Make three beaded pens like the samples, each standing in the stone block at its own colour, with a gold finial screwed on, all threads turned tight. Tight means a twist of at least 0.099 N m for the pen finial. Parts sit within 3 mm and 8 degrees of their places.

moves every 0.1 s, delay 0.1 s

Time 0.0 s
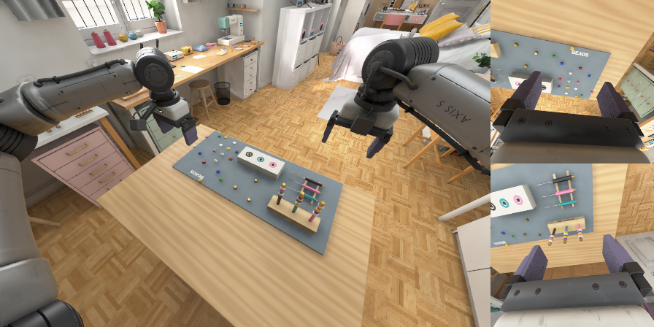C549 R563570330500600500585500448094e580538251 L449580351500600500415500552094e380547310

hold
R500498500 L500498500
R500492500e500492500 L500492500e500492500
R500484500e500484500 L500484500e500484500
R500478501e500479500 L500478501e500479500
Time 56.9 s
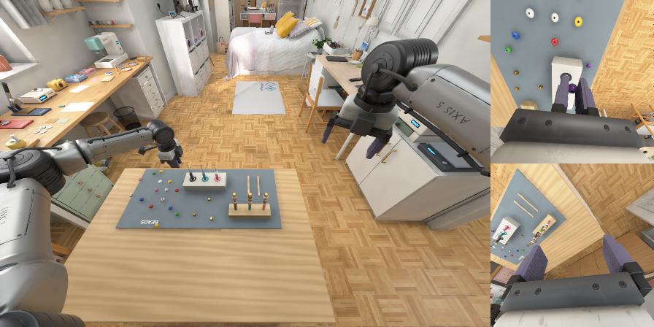C549 R564575328500600500585500447094e580542250 L426638372500600500502500600015e375577310

L545475497499492500500
L549486496499492500500
L551495496500492500500
L550505497500493500500
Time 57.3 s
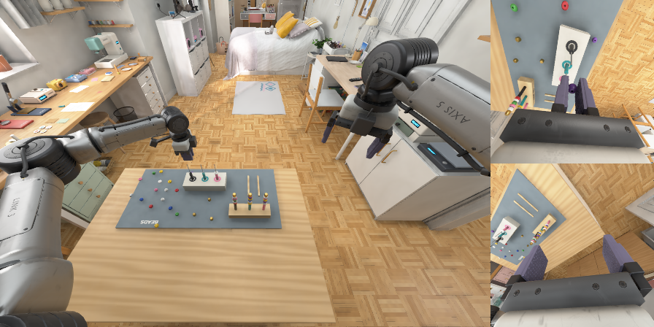C549 R564574328500600500585500447094e580542250 L446629370500600500489500599015e386576318

L547510497500493500500e532501518
L537512498500494500500e526500513
L525510498500496499500
L511508499
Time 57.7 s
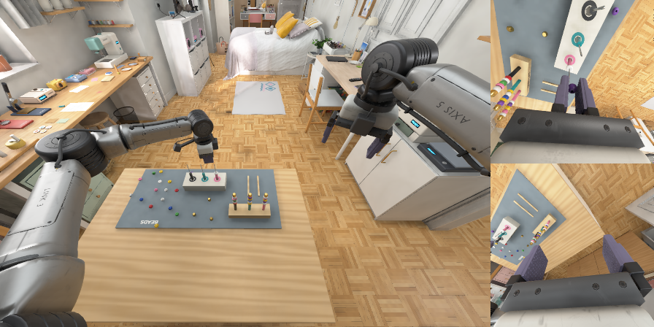C549 R564574328500600500585500447094e580542250 L464633369499600500480500598015e398576323

L503505500
hold
hold
hold
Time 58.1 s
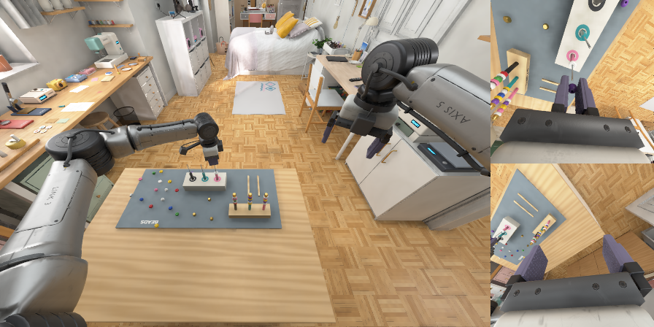C549 R564574328500600500585500447094e580542250 L466635369500600500479500598015e398577324

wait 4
L500504500
L500508500
L500511500
L500513500
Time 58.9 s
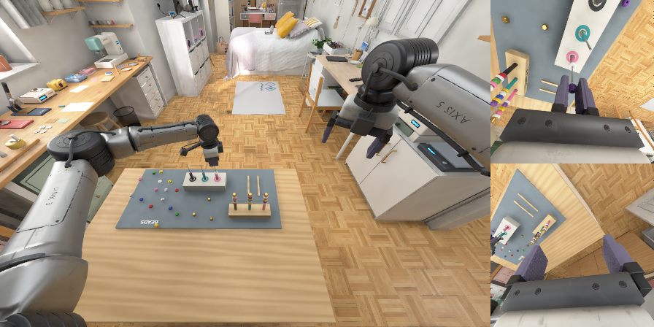C549 R564574328500600500585500447094e580542250 L466638369500600500479500598015e398578324

L500521500
L500528500
L500528500
L500523500501500500513
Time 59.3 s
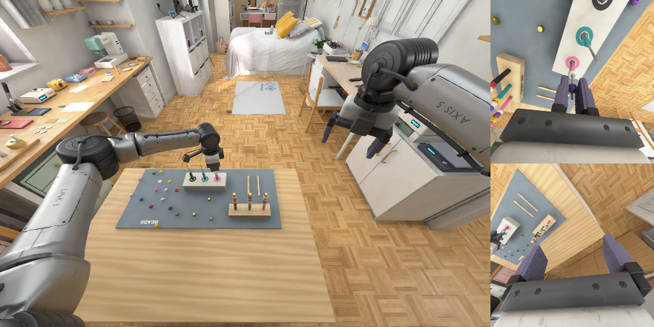C549 R564574328500600500585500447094e580542250 L465648369500600500479500598015e400583324

L500514500
hold
hold
hold
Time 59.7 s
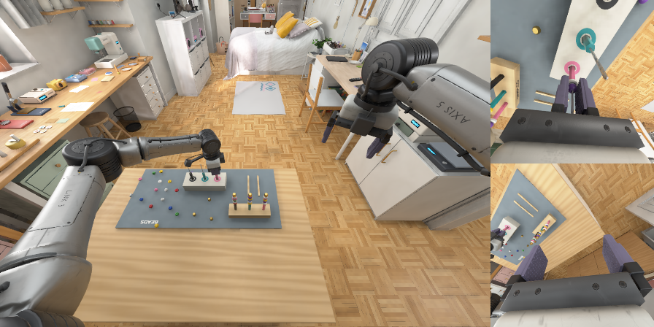C549 R564574328500600500585500447094e580542250 L466652369500600501479499598023e400584324

hold
hold
hold
L500489500
L499478499e497488500
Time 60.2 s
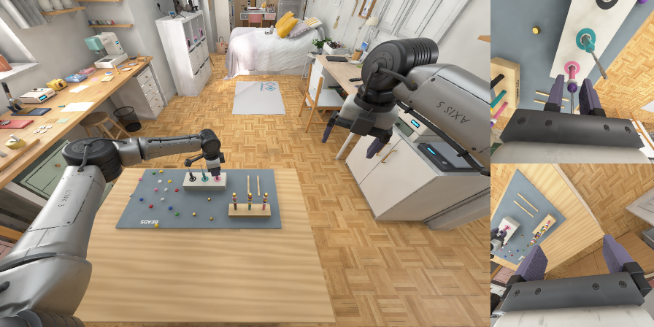C549 R564574328500600500585500447094e580542250 L465650369500600501479500598028e400583324

L497467498500498500500
L492461494500497500500
L482469484499497500500
L472484474499496500500
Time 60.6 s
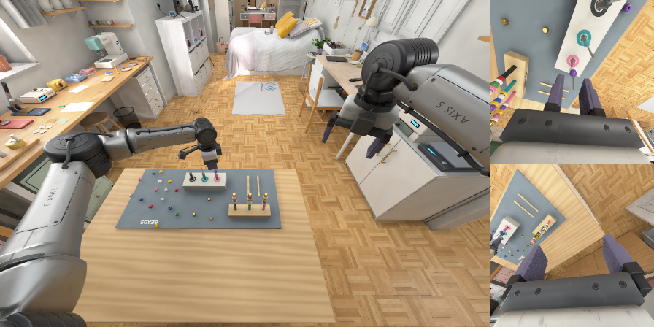C549 R564574328500600500585500447094e580542249 L461636365500600500476500597028e393577321

L465498468500495500500
L462508466500496501500
L462516465499496500500
L463520466499495500500
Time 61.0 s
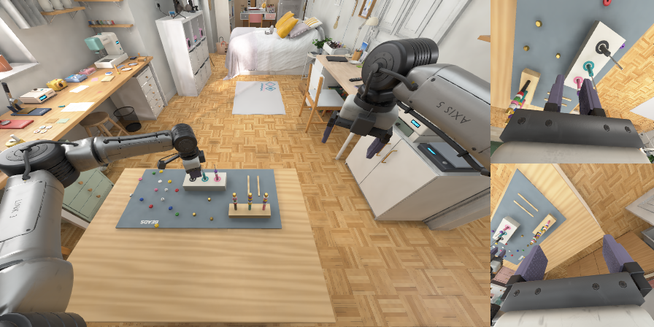C549 R564574328500600500585500447094e580542250 L446638351500600500469500595028e376578311

L463524467500495500500
L464525468500496500500
L465526468500496500500
L466527469500495500500
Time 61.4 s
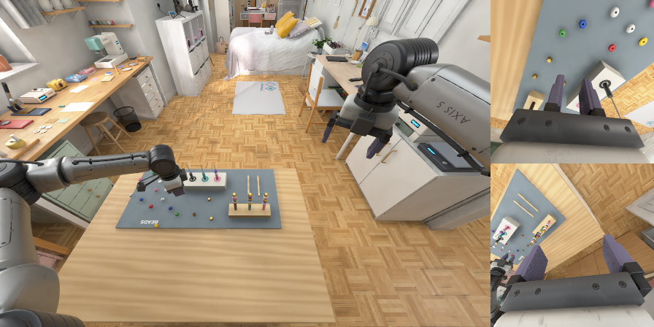C549 R564574328500600500585500447094e580542250 L430649337500600501463499593028e362579297

L466528469499495500500
L466529470499495500500
L467530471500495500500e484497473
L469531472500496500500e487498476
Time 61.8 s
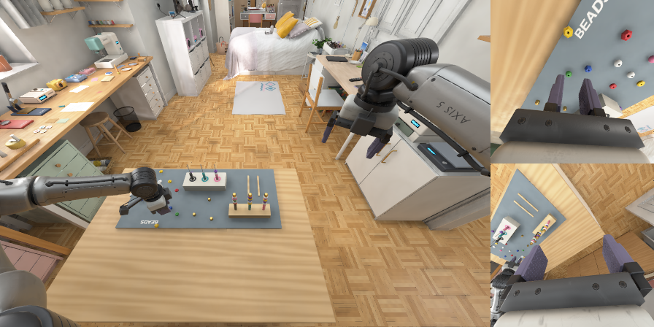C549 R564574328500600500585500447094e580542250 L415661324500600500456500590028e353578285

L475527477500497500500e492498483
L482521484500497500500e496499489
L491512492
hold
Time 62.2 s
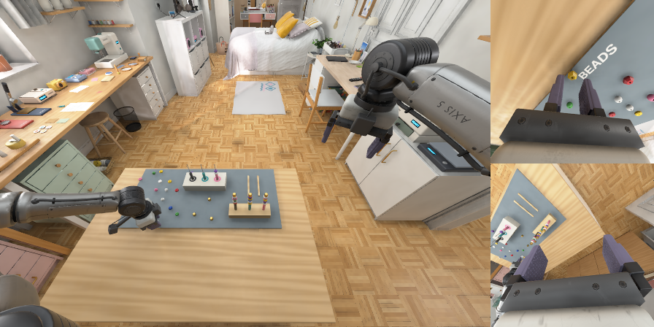C549 R564574328500600500585500447094e580542250 L407671316500600501452500588028e350577280

hold
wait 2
L499506499500499500500
L498512499
L499513499500499500500
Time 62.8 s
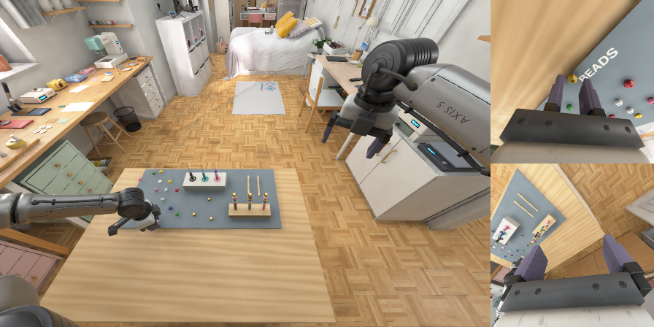C549 R564574328500600500585500447094e580542250 L407673316500600500451500587028e351578281

L500511500
L500507500
hold
hold
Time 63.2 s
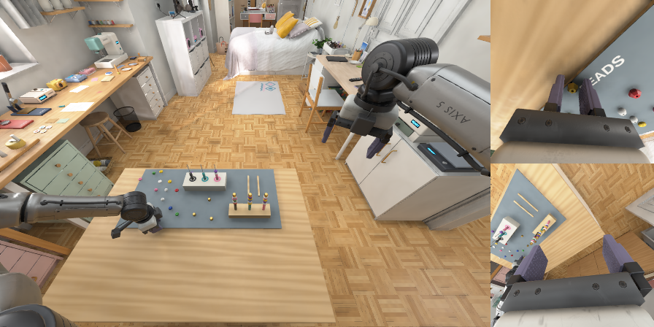C549 R564574328500600500585500447094e580542250 L407676316500600500451500587028e352578283

L500500500500500500484
hold
hold
hold
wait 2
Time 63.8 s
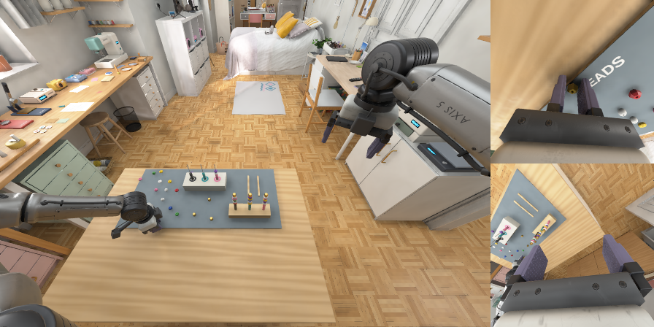C549 R564574328500600500585500447094e580542250 L406677316500600500451500587015e352578283

hold
hold
L504490504500500500496
L509480509
L518473517
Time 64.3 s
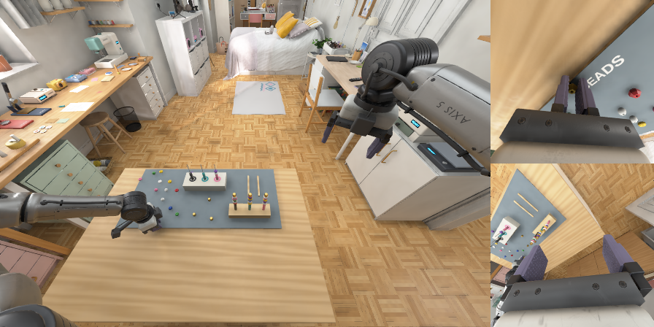C549 R564574328500600500585500447094e580542250 L408674317500600500451500587015e352578282

L527469524
L532468528
L534471530
L534473531500499500500
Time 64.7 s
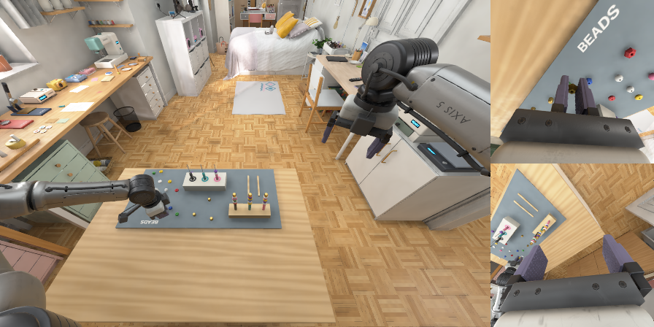C549 R564574328500600500585500447094e580542250 L419660327500600500451500587015e357579291

L535474532
L536475532
L536476532e528498531
L536477533e531494531
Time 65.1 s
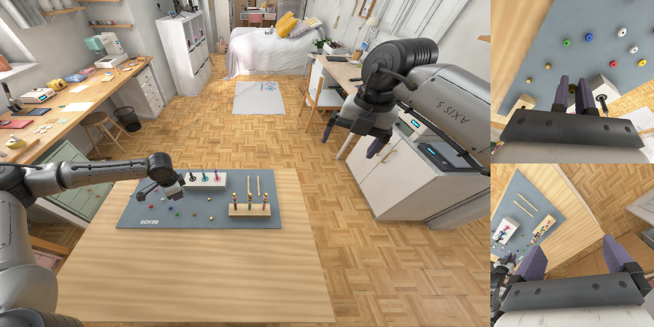C549 R564574328500600500585500447094e580542250 L435649341500600500450500587015e368580304

L536477533
L536478533
L537480533
L537482533
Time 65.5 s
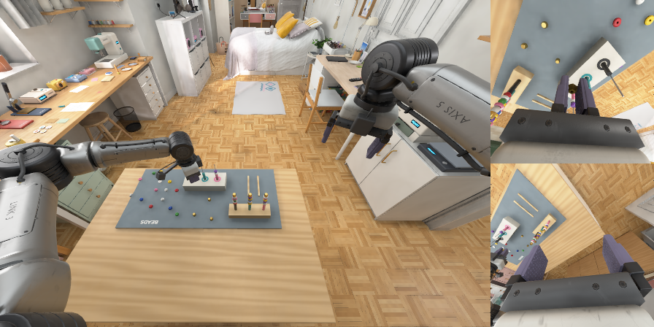C549 R564574328500600500585500447094e580542250 L450639355500600500450500587015e383577316

L535486532
L528491525
L519497517
L509502508
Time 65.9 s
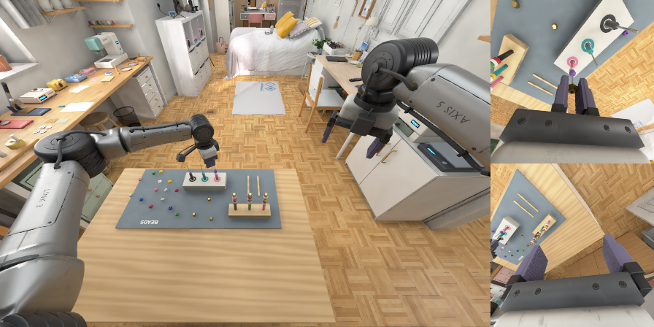C549 R564574328500600500585500447094e580542250 L464634368500600500450500587015e397577323

L502504502
hold
hold
hold
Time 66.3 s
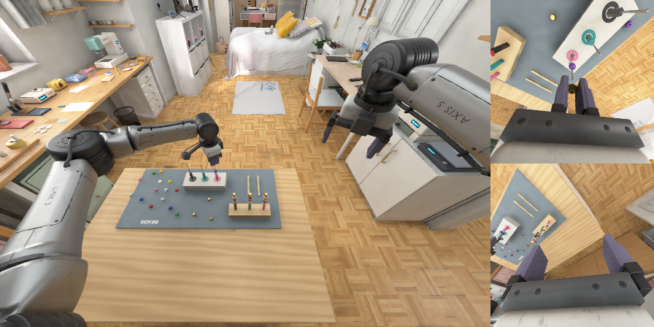C549 R564574328500600500585500447094e580542250 L466635369500600500450500587015e398577324

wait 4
L500503500
L499507500
L499510499
L500511500e502500501
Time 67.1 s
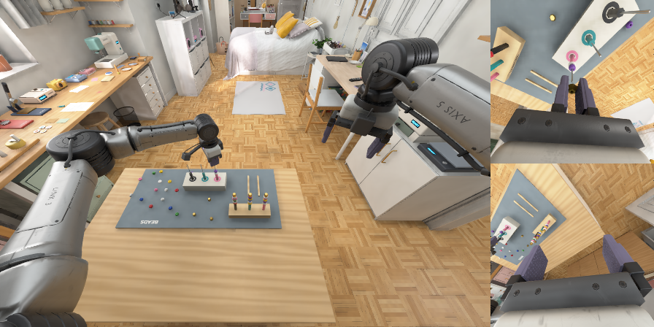C549 R564574328500600500585500447094e580542250 L465637369500600500450500587015e398578324

L500516500
L500520500
L500522500
L500518500500500500513
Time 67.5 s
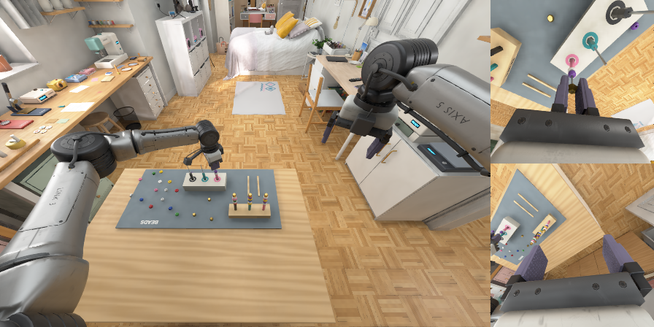C549 R564574328500600500585500447094e580542249 L465645369500600500450500587015e399581324

L500511500
hold
hold
hold
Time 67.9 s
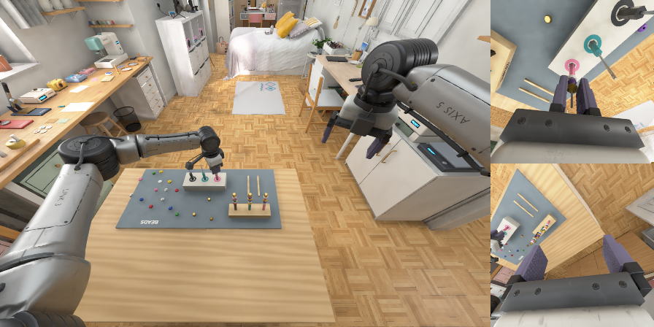C549 R564574328500600500585500447094e580542250 L465648369500600500450500587023e400582324

hold
hold
hold
L500489500
L499476500
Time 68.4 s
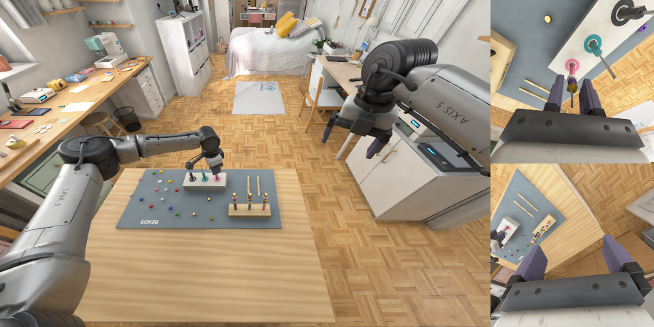C549 R564574328500600500585500447094e580542250 L465647369500600500450500587028e399581324

L494464500500501500500
L486460499500502500500
L472467497500504500500
Re500501500 L458481495500504501500e467491483
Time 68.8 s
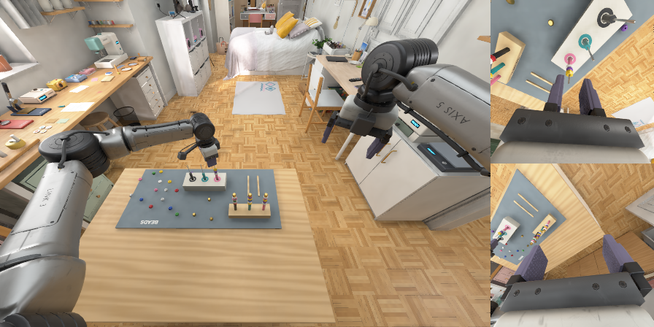C549 R564574328500600500585500447094e580542249 L459631368500600501453500588028e392576321

L449496493500504501500e462495478
L447506493500504500500
L447514493499504500500
L448519493499504500500
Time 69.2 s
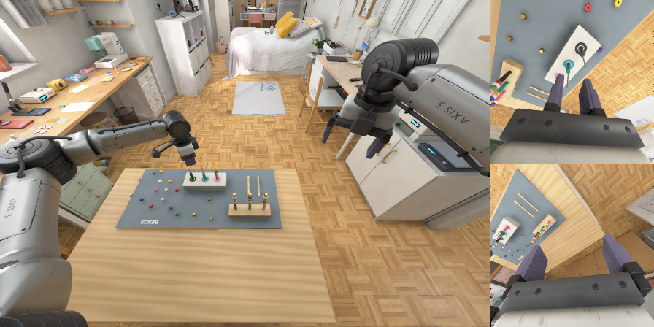C549 R564574328500600500585500447094e580542250 L436632365500600500458500591028e376576311

L450523494500504500500
L451526494500504500500
L452528494500505500500
L454530494500504500500
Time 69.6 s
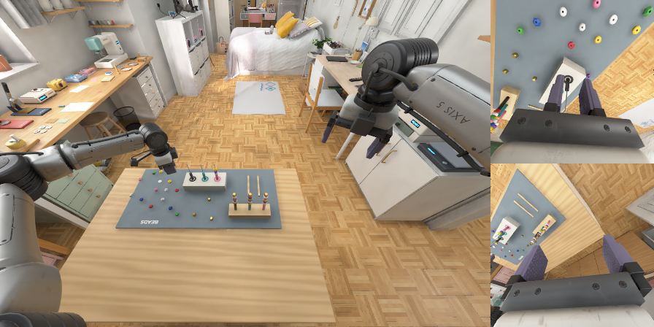C549 R564574328500600500585500447094e580542250 L415644363500600500465500594028e365578300

L456533494500504500500
L459535495500504500500
L462538496501504500500
L468540496501504501500
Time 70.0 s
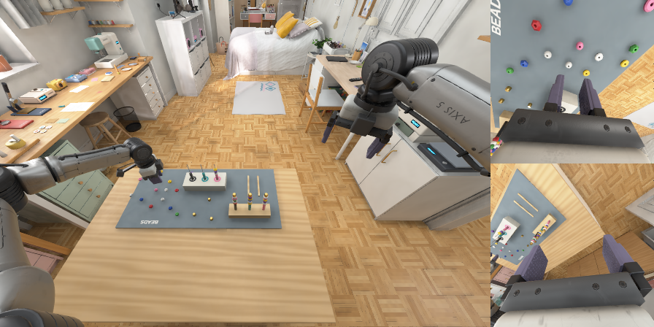C549 R564574328500600500585500447094e580542250 L397659360500600500470500596028e360580295

L479534497500503501500
L490526499500502500500
L496514500
hold
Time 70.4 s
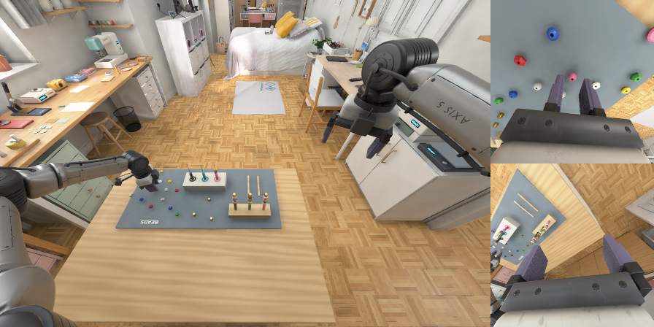C549 R564574328500600500585500447094e580542250 L390671359500600500474500597028e361581296

hold
hold
hold
hold
L500506500
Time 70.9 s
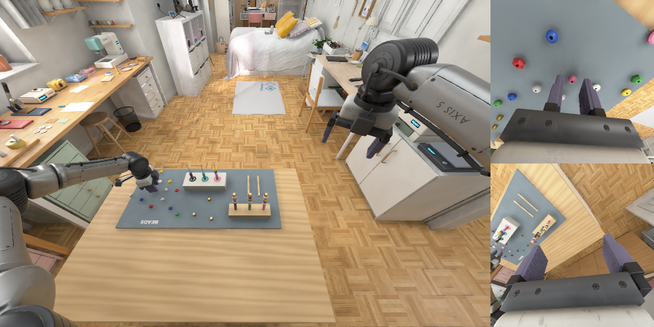C549 R564574328500600500585500447094e580542250 L390671359500600500474500596028e361581296

L501511500
L501513500
L501512500
L500508500
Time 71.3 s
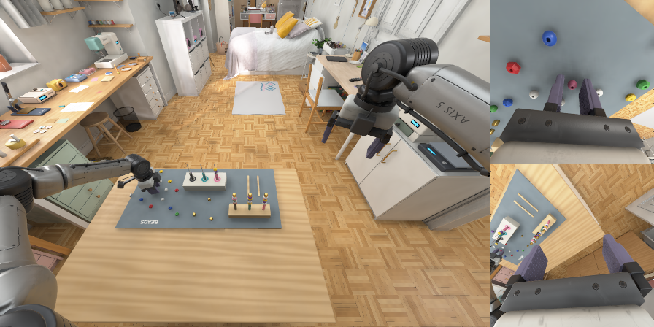C549 R564574328500600500585500447094e580542250 L391676359500600500474500596028e363583298

hold
hold
L500500500500500500484
hold
hold
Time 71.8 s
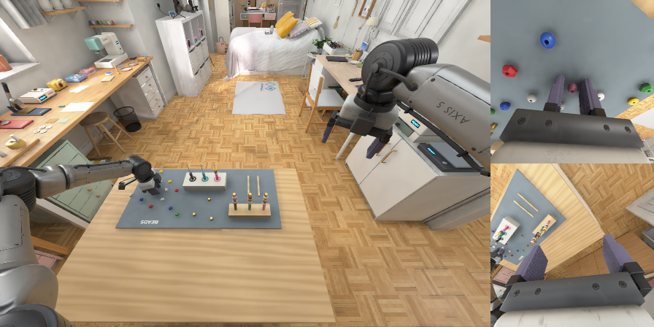C549 R564574328500600500585500447094e580542250 L390676359500600500474500596028e363583298

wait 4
L500500500500500500496
hold
hold
L501492501
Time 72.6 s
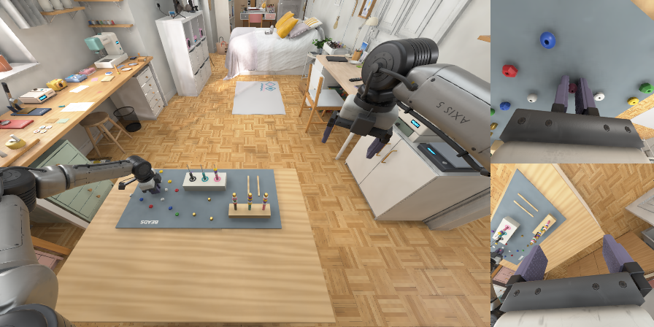C549 R564574328500600500585500447094e580542250 L390676359500600500474500596015e363583298

L501484501
L503472501
L507463501500499500500
L515457502
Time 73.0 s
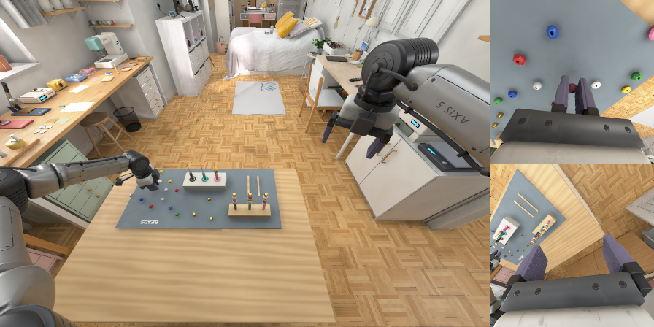C549 R564574328500600500585500447094e580542250 L392665360500600501473499596015e360580295

L522455503500499500500
L530458504
L535463504499499500500
L541468505
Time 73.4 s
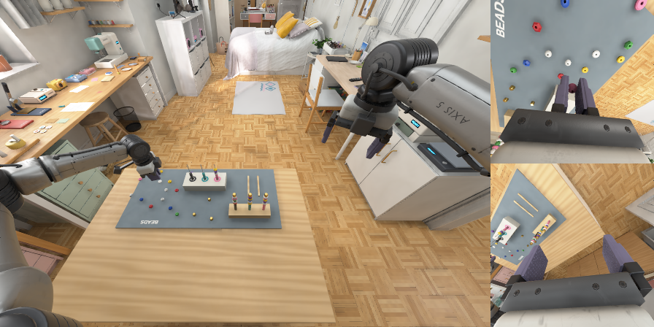C549 R564574328500600500585500447094e580542250 L404647361500600500472500596015e361579295

Re500500500 L545473506500499500500e517496520
L548478506500499500500e521495523
L549481506e524495525
L550487506500499500500
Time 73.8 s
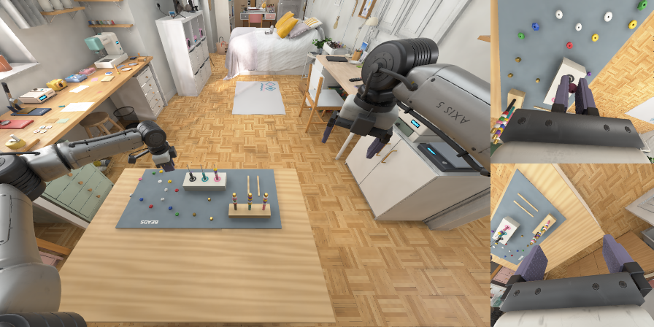C549 R564574328500600500585500447094e580542250 L425637364500600500470500596015e369577305

L551490507500498500500
L551493507
L552496506500499499500
L551499506
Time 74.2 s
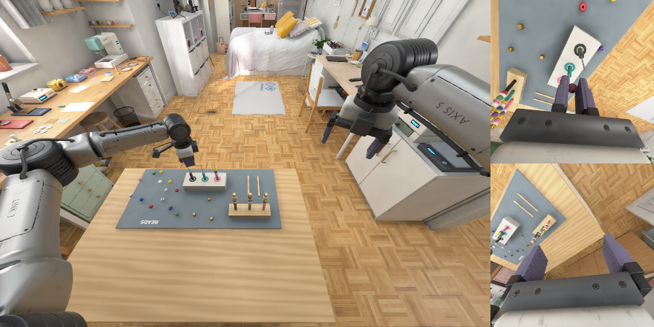C549 R564574328500600500585500447094e580543250 L447633367500600500468500595015e384577316

L549501506500499500500e538498522
L540502505e533498517
L528502504e523499511
L513503501
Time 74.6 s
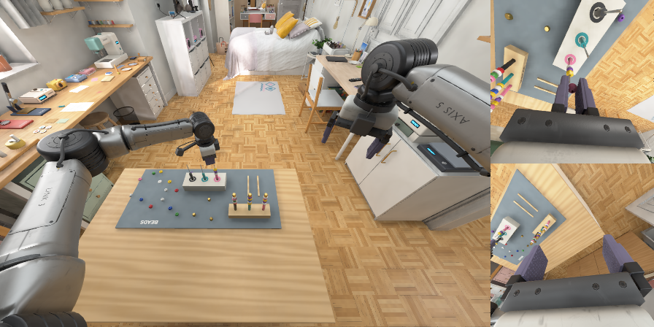C549 R564574328500600500585500447094e580543250 L465634369500600500468500595015e397576323

L503503500
hold
L500501500
hold
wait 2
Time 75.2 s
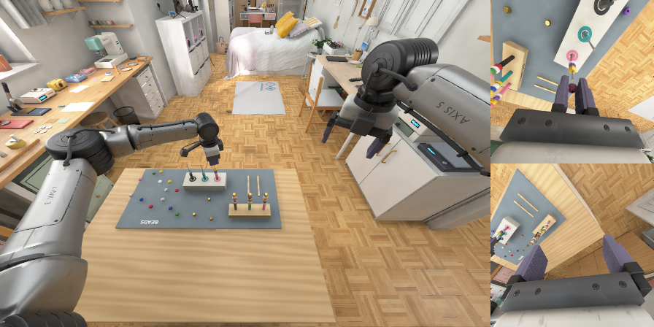C549 R564574328500600500585500447094e580542250 L466635369500600500468500595015e398576324

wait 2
L500504500
L500508500
L500511500
L500514500
L500518500
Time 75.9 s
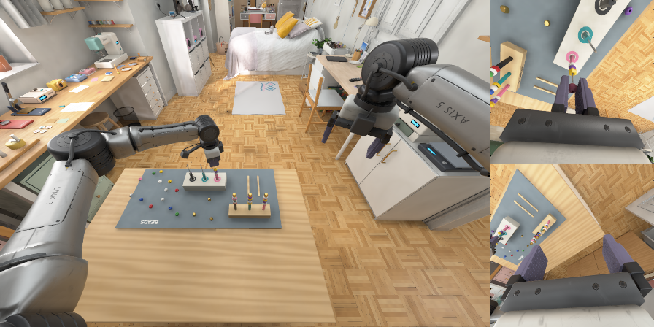C549 R564574328500600500585500447094e580542250 L466638369500600500468500595015e399578324

L500520500500500500513
L500513500
L500504500
hold
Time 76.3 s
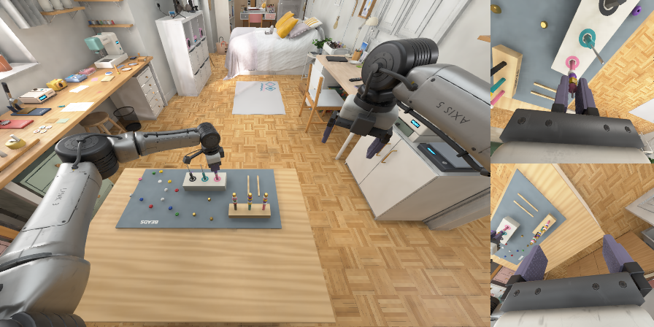C549 R564574328500600500585500447094e580542250 L466645369500600500468500595021e400581324

hold
hold
hold
hold
L498487501
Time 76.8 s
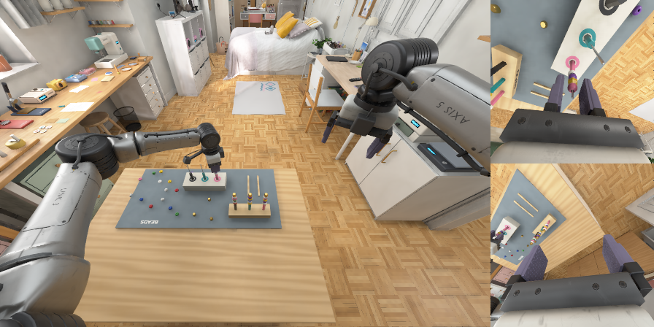C549 R564574328500600500585500447094e580542250 L466645369500600500468500595028e400581324

L494473501
L482467501
L468470501
L457480502
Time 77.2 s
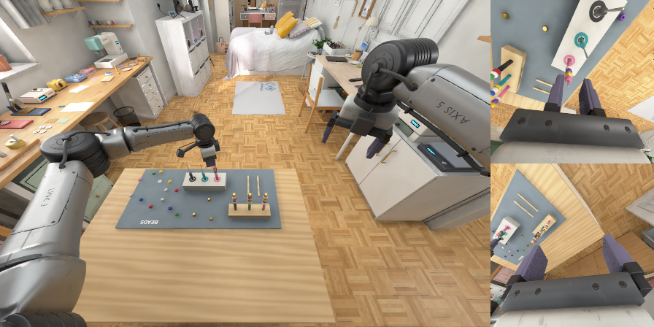C549 R564574328500600500585500447094e580542250 L458632369500600500468500595028e392576321

Re500500499 L451491502e467494482
L448501502
L448507502
L449514502
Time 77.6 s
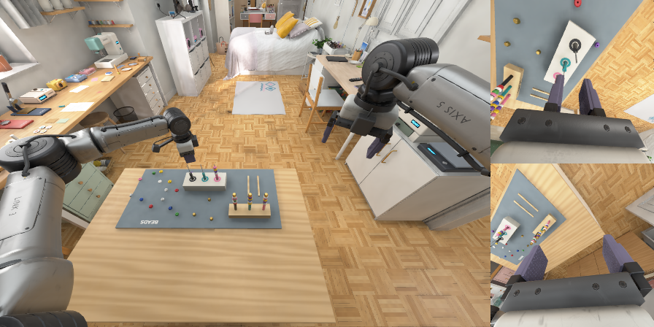C549 R564574328500600500585500447094e580542250 L436631370500600500468500595028e379576313

L450518503
L451521502
L453524502
L455527502
